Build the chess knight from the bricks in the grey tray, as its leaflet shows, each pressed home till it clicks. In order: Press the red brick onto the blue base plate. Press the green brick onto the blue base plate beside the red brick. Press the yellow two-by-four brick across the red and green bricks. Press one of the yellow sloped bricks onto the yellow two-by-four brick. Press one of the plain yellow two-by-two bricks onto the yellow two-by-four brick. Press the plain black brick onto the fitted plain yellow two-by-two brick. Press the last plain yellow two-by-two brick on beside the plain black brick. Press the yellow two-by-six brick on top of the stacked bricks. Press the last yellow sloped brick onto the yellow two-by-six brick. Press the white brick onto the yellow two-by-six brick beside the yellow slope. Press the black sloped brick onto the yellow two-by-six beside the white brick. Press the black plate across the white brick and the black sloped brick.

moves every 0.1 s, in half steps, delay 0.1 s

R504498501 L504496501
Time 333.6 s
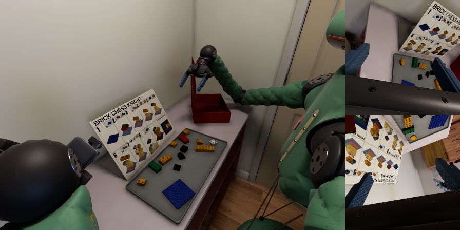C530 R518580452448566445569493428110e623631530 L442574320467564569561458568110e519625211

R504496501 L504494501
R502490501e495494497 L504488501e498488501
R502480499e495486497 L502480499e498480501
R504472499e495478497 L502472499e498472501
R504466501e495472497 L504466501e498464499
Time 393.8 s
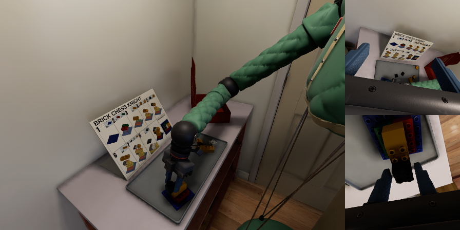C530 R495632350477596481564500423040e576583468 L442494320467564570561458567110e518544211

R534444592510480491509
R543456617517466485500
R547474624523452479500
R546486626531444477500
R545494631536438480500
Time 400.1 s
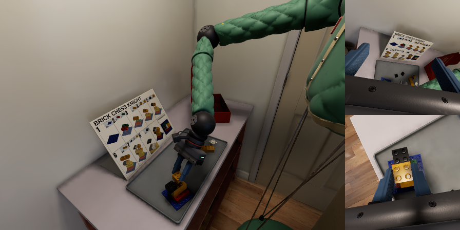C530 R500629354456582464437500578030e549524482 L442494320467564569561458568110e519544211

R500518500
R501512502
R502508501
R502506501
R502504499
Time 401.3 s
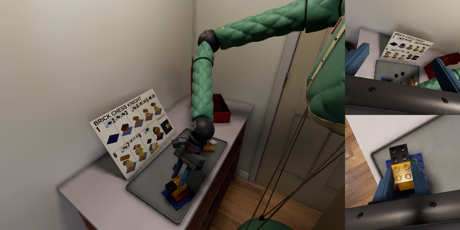C530 R500634354455582464437500578030e549528481 L442494320467564569561458567110e519544211

R502514501
R502514499
hold
hold
hold
R502506501
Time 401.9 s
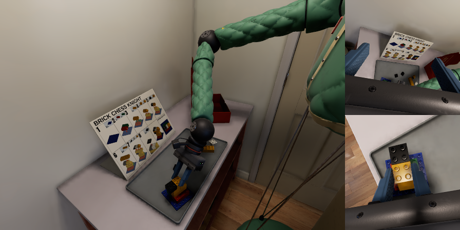C530 R500634354455582464437500578030e550529481 L442494320467564569561458568110e519544211

R502502501500500500511
R502500501
hold
hold
R504492501
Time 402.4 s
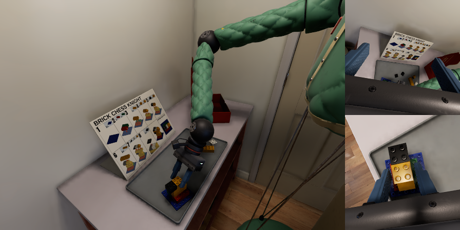C530 R499635354455582464437500578041e550529481 L442494320467564569561458568110e519544211

R505474503
R509458510
R528462540501506498500
R548478574505514495509
R563490599506528492500
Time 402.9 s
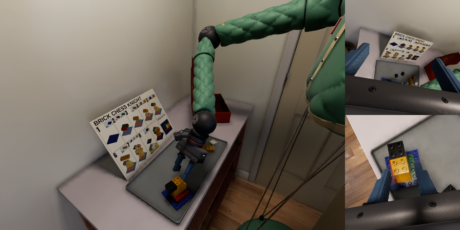C530 R504628362455583467441500581041e553523489 L442494320467564570561458567110e518544211

R571498611509542487500
R571506613508548483500e552508558
R572512617507552481500
R571516613507552479500
R572520609505550480500
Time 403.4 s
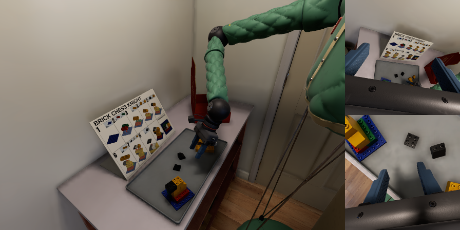C530 R523630392460591491480500598050e570527508 L442494320467564570561458567110e519545211

R570526609503548481500
R568530603501542483500
R552532583501528489500
R536534561500516494500
R519528532
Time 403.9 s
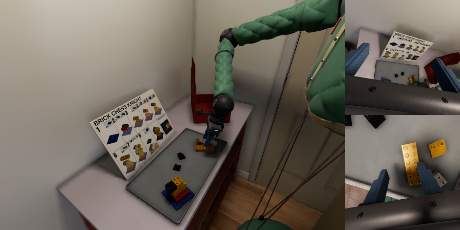C530 R538638416471596503512500599050e589531521 L442494320467564569561458568110e519545211

R506518513
R501508504
hold
hold
R504498501
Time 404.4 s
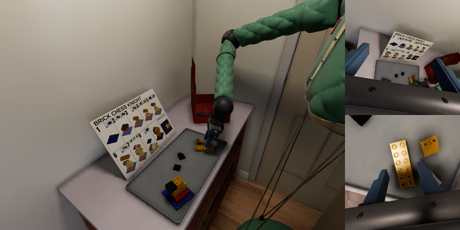C530 R538641418471596504512500599050e591532522 L442494320467564570561458567110e519545211

hold
hold
R492518500e484504488
R482538501
R480542502
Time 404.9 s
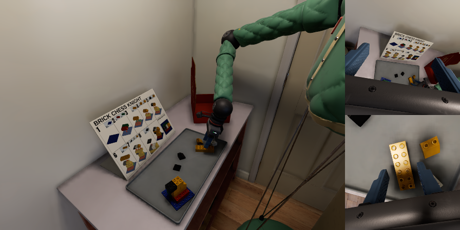C530 R536645418471596504512500599050e589533520 L442494320467564569561458568110e519545211

R484536502
R490524503
R494514502500500500460
R500506500500500500460
R502502499500500500460
